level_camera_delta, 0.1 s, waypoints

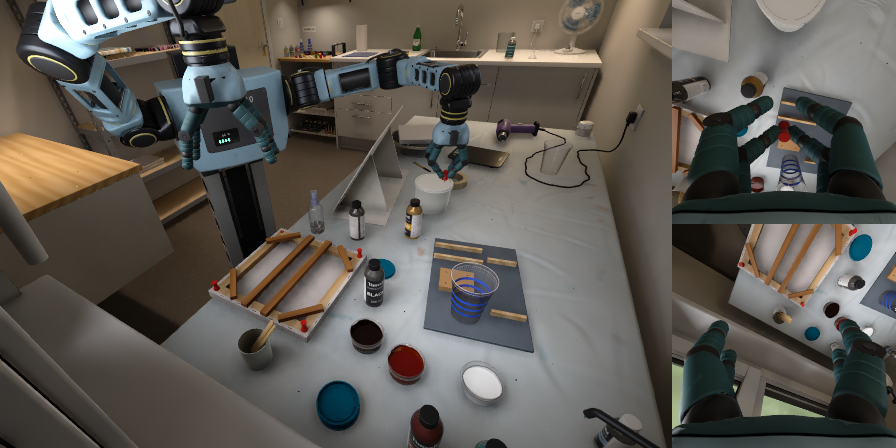R -181 193 491, 0 100 -1, 100 0 4, 112, tips 19 -66 131, 19 66 131, -19 66 131, -19 -66 131. L 262 381 770, 1 100 8, 99 0 -11, 22, tips 18 19 131, 19 -19 131, -19 -10 129, -19 11 129. Base. Camera 602, -3 57 82, 100 6 0

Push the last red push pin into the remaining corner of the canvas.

R500501497501500499500i500500500m500500500 L500501498501500500501t500499500i500500500m500520489r500479489 B483501528
